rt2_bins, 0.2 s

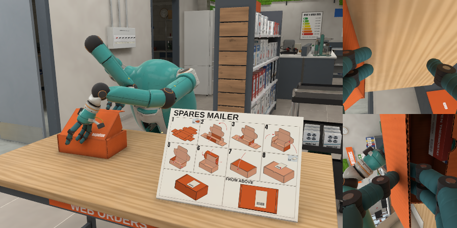R 468 4 169, 96 13 -26, -26 -2 -96, 2, tips 0 -9 146, 12 9 148, -12 10 147. L 720 27 93, 27 -44 -86, 96 21 19, 66, tips 0 42 145, 12 -42 146, -12 -41 147. Base. Camera 1609 985 501, -85 -48 -24, -49 87 -1

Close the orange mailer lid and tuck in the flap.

0 135 129 133 130 113 127 255 128 131 125 128 126 126 128 126 126 128 128 128 128 128 128 120 128 128 128 128 128 128 128 128 128 128 128 128
